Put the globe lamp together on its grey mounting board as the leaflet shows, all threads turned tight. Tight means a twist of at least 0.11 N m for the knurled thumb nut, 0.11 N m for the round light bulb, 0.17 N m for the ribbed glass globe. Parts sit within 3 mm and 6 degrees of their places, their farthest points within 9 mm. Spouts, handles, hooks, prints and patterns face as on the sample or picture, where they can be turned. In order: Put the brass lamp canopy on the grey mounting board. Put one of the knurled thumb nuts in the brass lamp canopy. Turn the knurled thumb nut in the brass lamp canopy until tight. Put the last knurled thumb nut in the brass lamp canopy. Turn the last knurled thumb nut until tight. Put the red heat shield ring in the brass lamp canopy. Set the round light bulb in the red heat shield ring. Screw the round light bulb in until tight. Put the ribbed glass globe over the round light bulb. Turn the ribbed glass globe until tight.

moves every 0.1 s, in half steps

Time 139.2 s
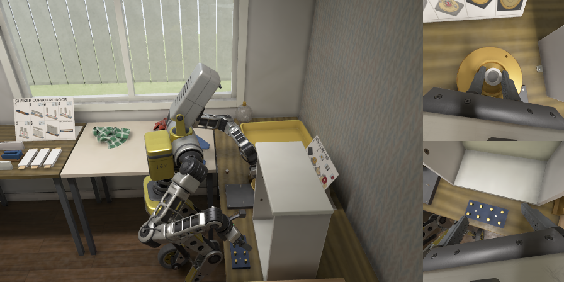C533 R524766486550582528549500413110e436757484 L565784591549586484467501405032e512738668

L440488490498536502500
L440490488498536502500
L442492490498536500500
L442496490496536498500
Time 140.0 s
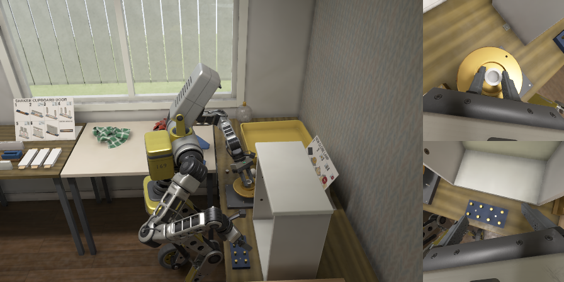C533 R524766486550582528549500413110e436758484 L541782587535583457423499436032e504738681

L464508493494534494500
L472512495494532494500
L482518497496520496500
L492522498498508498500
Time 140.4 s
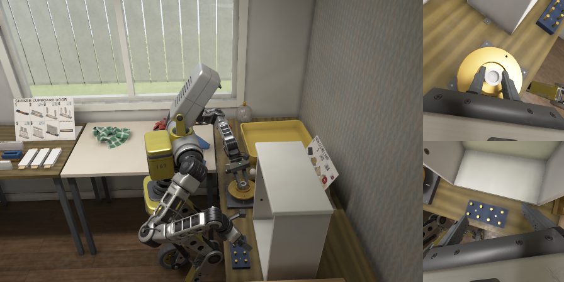C533 R524766486550582528549500413110e436757484 L535785586528580447411500454032e500739685

L498514498500502500500
L500504500
hold
hold
L500508500
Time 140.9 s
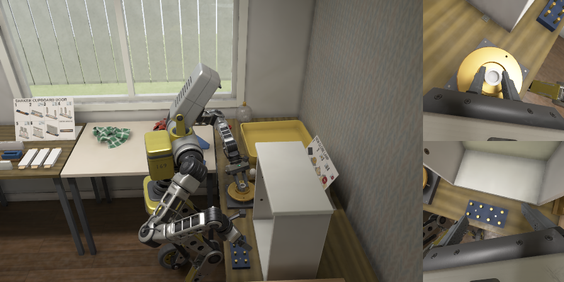C533 R524766486550582528549500413110e436757484 L534787586527580447411500455032e500740684

L500518500
L500522500
L500520500
L500520500
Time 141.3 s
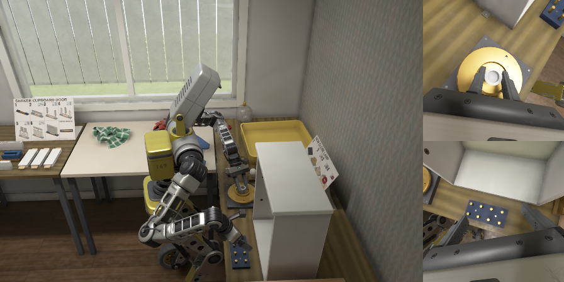C533 R524766486550582528549500413110e436757484 L534791586527580447411500455032e499743684

L500516500
L498510500
hold
hold
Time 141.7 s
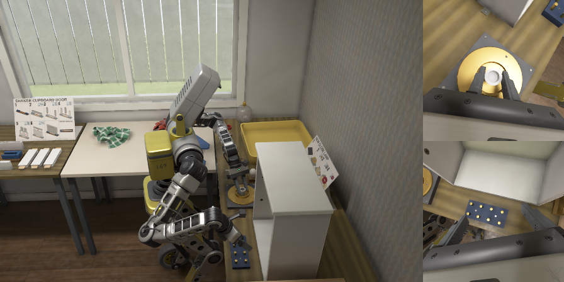C533 R524766486550582528549500413110e436757484 L534793586527580446411500455032e498744684

hold
L500504500500500500514
hold
hold
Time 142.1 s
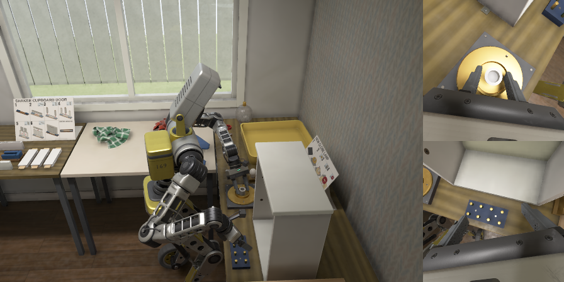C533 R524766486550582528549500413110e436758484 L534794586527580446411500455046e498744684

hold
L500490502
L498476506
L493466518504496504500
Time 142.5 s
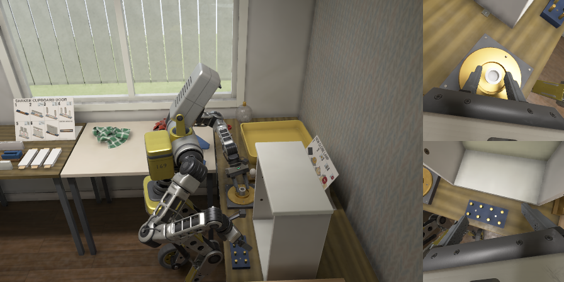C533 R524766486550582528549500413110e436757484 L534791587527580447411500454046e498743685

L485464535508490512500
L482472551515484519500
L480486559517480523500
L478500565519476523490
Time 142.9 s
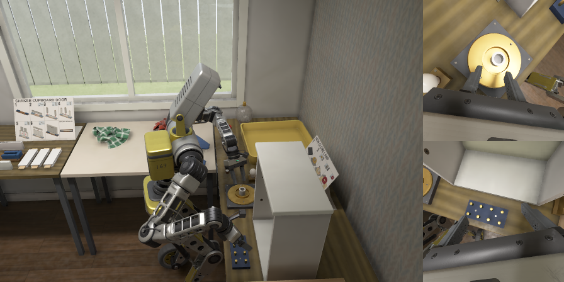C533 R524766486550582528549500413110e436757484 L530786598521589459418493443046e497737689

L477508571519476523500
L473512575521476521500
L473516579521476519500e477476527
L473520583521476519500e473478527
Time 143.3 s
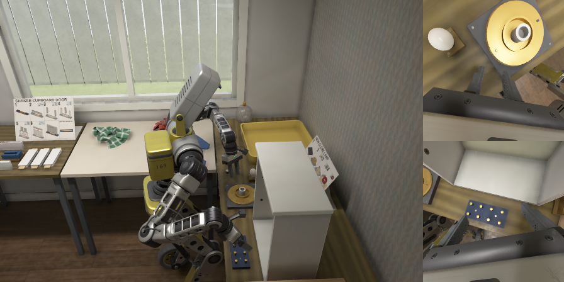C533 R524766486550582528549500413110e436758484 L524789614513596475431491428036e492733694

L473522585523474519500
L471520583523474517500
L471518581523474515500
L475514573521478513500
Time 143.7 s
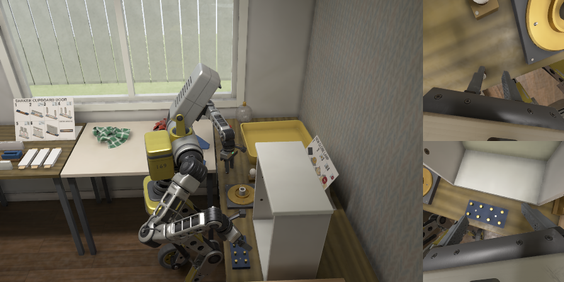C533 R524766486550582528549500413110e436758484 L518793632504600493447496415036e485730700

L482510555518482509500
L489506534512488506500
hold
hold
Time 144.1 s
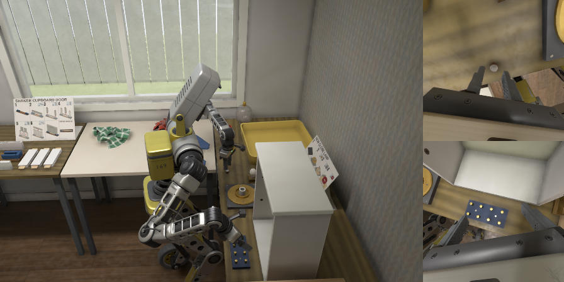C533 R524766486550582528549500413110e436758484 L516794638500600500454500411036e482730701

hold
L500500500
L500502500
L500512500
L500524500
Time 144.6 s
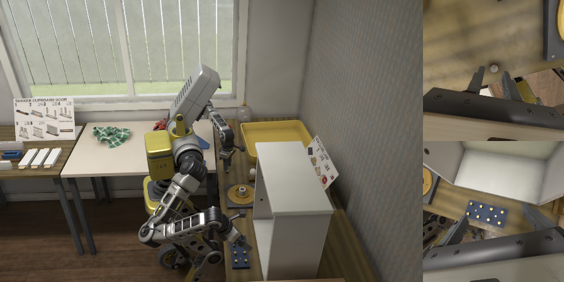C533 R524766486550582528549500413110e436758484 L516795638500600500453500412036e482730701

L500532500
L500536498
L500530498
L500520500
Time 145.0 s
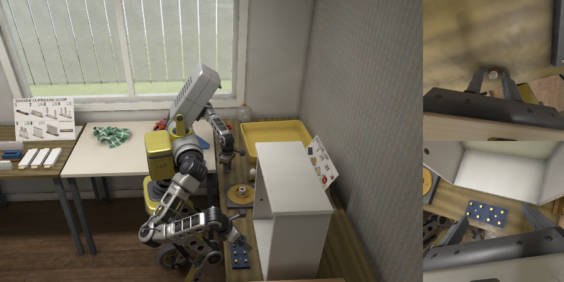C533 R524766486550582528549500413110e436758484 L516802638500600500453500412036e483733700

L500510500
hold
L500500500
L500500500500500502473
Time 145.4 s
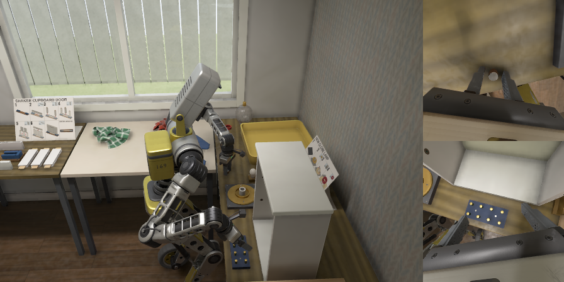C533 R524766486550582528549500413110e436758484 L516803638500600500453500412035e482734700

hold
L500498500500500500500
hold
hold
hold
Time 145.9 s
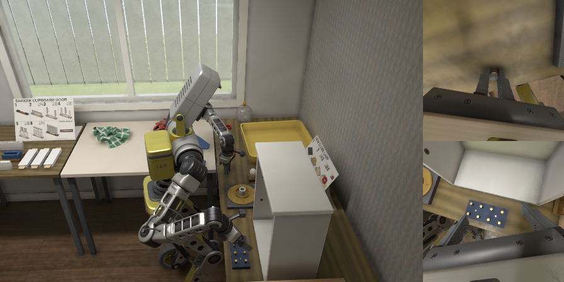C533 R524766486550582528549500413110e436758484 L516803638500600500453500412016e483734700

L502486500
L502472498500498500500
L503466484500486500500
L507466466502474500500e535496481
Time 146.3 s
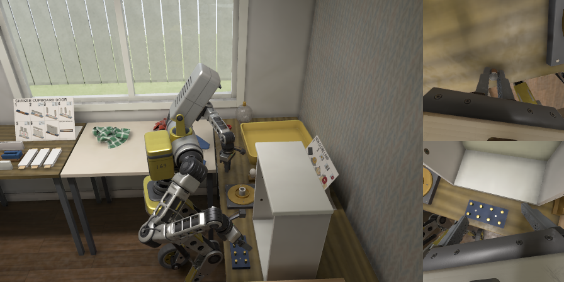C533 R524766486550582528549500413110e436758484 L516799637500600500455500411016e484733700

L512468450502468502500e553498468
L516472439502466502500
L519472429500466500500
L521472421500464500500
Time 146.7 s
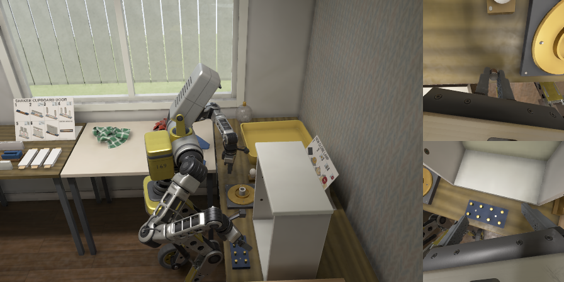C533 R524766486550582528549500413110e436758484 L519792624499600501480501402016e496733691

L521472415500464500500
L523474409500464500500
L525476405500464500500
L524480403500464500500
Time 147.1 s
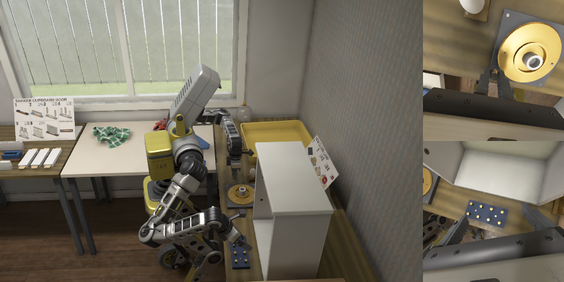C533 R524766486550582528549500413110e436758484 L524786605498600501507501400016e510735674

L526486403500464498500
L527492405500464498500
L527498409500464498500
L525506415498466498500
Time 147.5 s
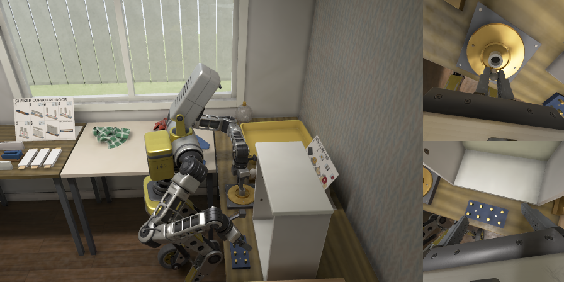C533 R524766486550582528549500413110e436758484 L530784584499600501534502406016e518736654

L521516429498468498500
L516524445498472498500
L509526470498484498500
L504526490498494498500
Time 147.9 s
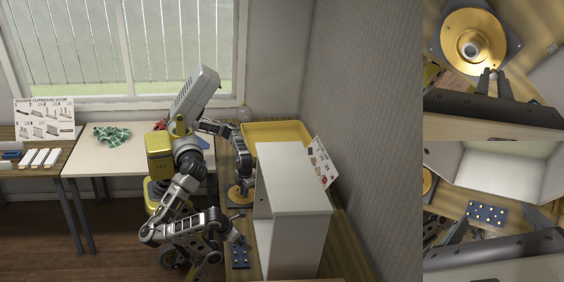C533 R524766486550582528549500413110e436758484 L534788572499600500551500414016e519738643

L502516500
L500506500
hold
hold
L500512500
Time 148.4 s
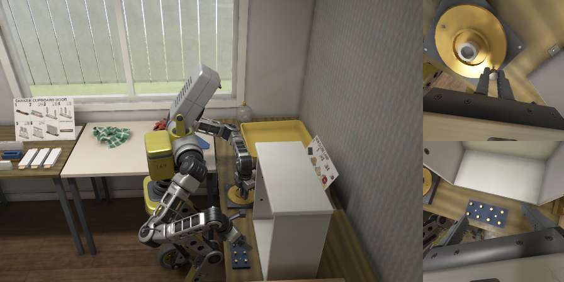C533 R524766486550582528549500413110e436758484 L534791572500600500552500414016e519739643

L500524500
L500526500
L500520500
L500512500
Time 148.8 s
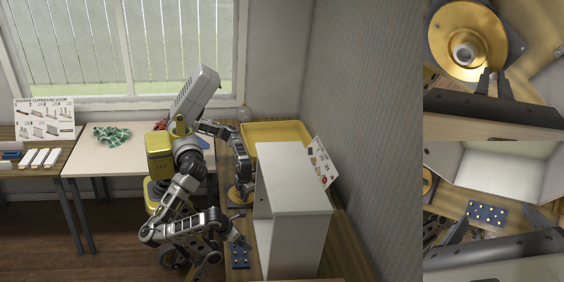C533 R524766486550582528549500413110e436758484 L534795572500600500552500414016e518741643

hold
hold
L500502500500542500500
L500502500500584500500
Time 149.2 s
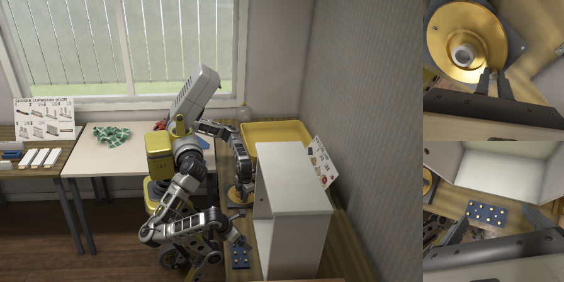C533 R524766486550582528549500413110e436758484 L534796572500600500542500409016e518741643

L500502500500602500500
L502502500500604500500
L502502500500604500500
L502502500500604500500
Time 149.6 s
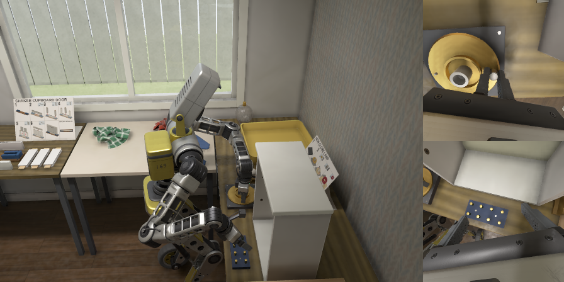C533 R524766486550582528549500413110e436758484 L534796572500600500467500405016e520736643

L502502500500604500500
L502502500500598500500
L502502500500574500500
L502502500500546500500
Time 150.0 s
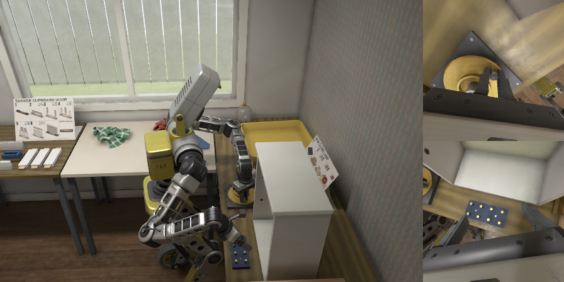C533 R524766486550582528549500413110e436758484 L534796572500600500415500447016e521733642

L502502500500522500500
L502502500500508500510
L500500500500500500509
L500498500500490500500
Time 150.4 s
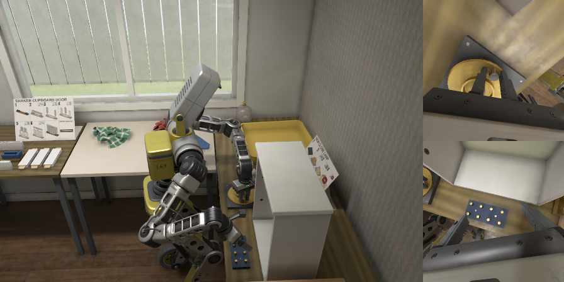C533 R524766486550582528549500413110e436758484 L534796572500600500410500456026e521732642

L498498500500454500500
L500500500500412500500
L500500500500392500500
L500500500500388498500
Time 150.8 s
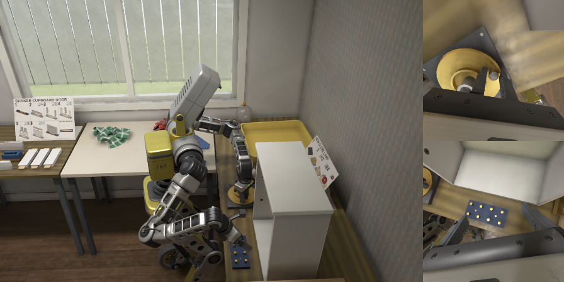C533 R524766486550582528549500413110e436758484 L534796572500600500445500416025e520734643

L500500500500388500500
L500500500500388500500
L500500500500386500500
L500500500500386500500
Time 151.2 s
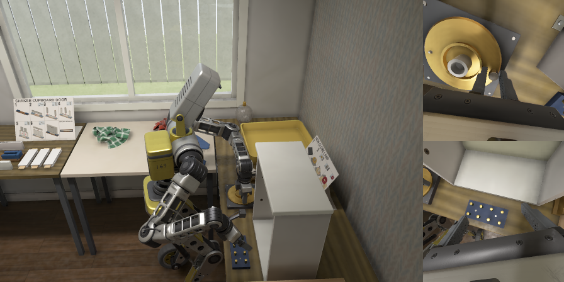C533 R524766486550582528549500413110e436758484 L534796572500600500515500401025e519739643

L500500500500388500500
L500500500500388500500
L498500500500388500500
L500500500500392500500
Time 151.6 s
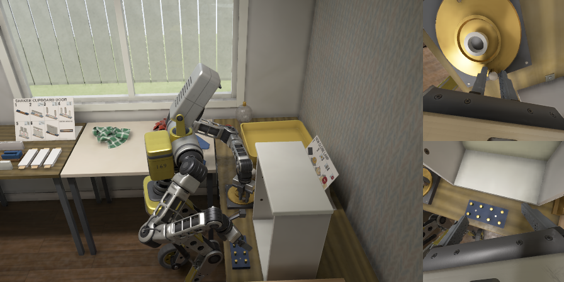C533 R524766486550582528549500413110e436758484 L534796572500600500589500454025e517744642

L500500500500416500500
L500500498500446500500
L500500500500474500500
hold
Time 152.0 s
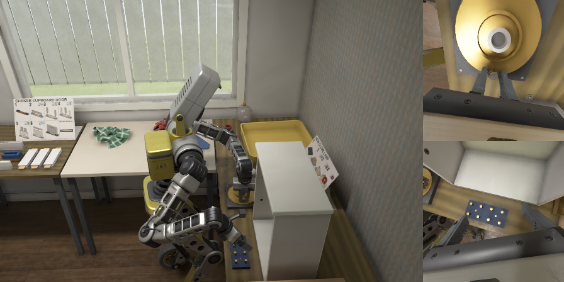C533 R524766486550582528549500413110e436758484 L534796572500600500600500496025e516747642

hold
L500500498500500500484
hold
L500500500
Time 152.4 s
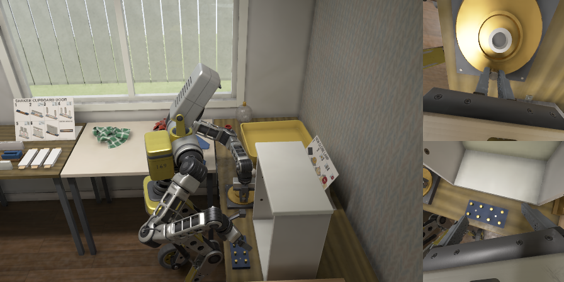C533 R524766486550582528549500413110e436758484 L534796572500600500600500497017e516747642

hold
L500500500500508500500
L500500500500546500500
L500500500500588500500
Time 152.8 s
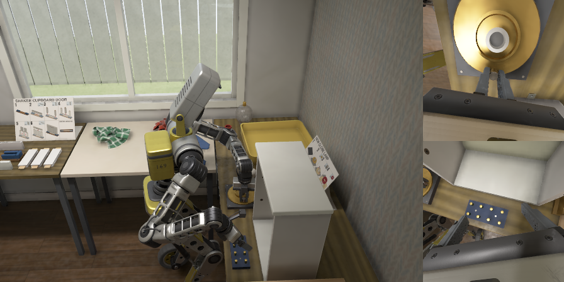C533 R524766486550582528549500413110e436758484 L534796572500600500599500483017e516746642

L500500500500608500500
L500500500500612500500
L500500500500612500500
L500502500500612500500
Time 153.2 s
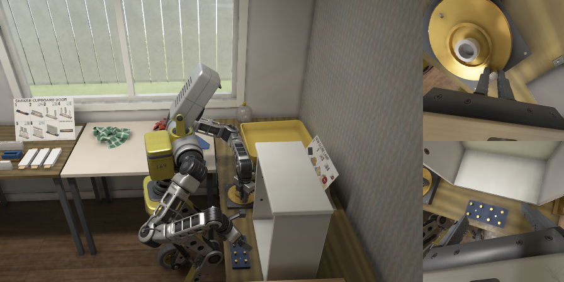C533 R524766486550582528549500413110e436758484 L534796572500600500556500417017e518740643

L500502500500612500500
L500502500500612500500
L500502500500614500500
L500502500500614500500
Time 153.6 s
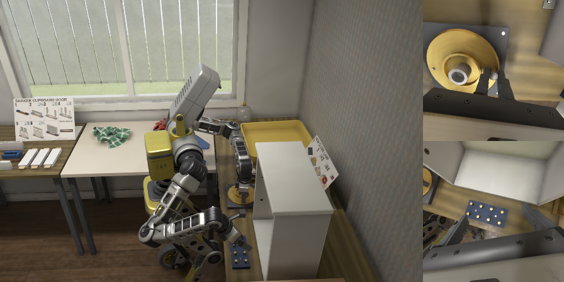C533 R524766486550582528549500413110e436758484 L534796572500600500476500403017e520735643

L500502500500612500500
L500502500500608500500
L500502500500584500500
L500502500500554500500
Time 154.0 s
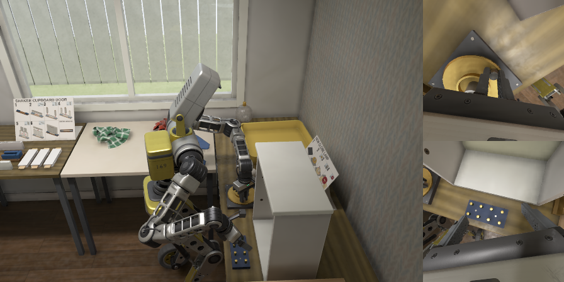C533 R524766486550582528549500413110e436758484 L534796572500600500416500445017e521732643

L500502500500526500500
hold
hold
L500502500500500500510
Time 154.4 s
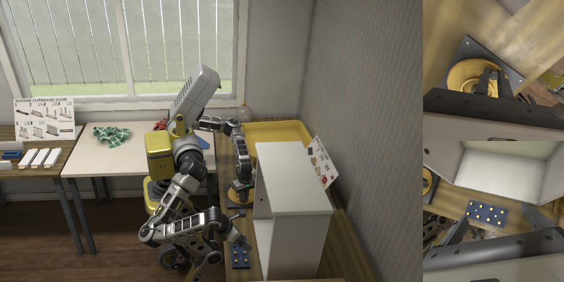C533 R524766486550582528549500413110e436758484 L534796572500600500410500456017e521731642

L500502500500500500509
hold
hold
L502500500500492500500
